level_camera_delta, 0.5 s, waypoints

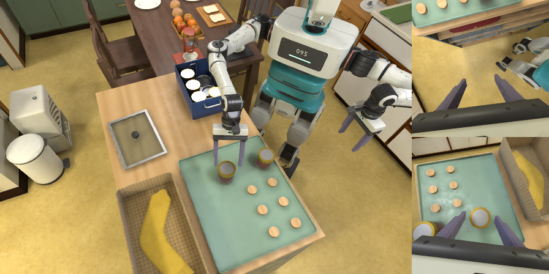R 93 932 527, -1 91 -42, -100 0 3, 86. L 589 890 613, 0 100 0, -29 0 96, 84. Base. Camera 1068, 0 82 57, 100 0 0

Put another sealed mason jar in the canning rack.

R498546497499501500500 L499500500500500500500 B500500500
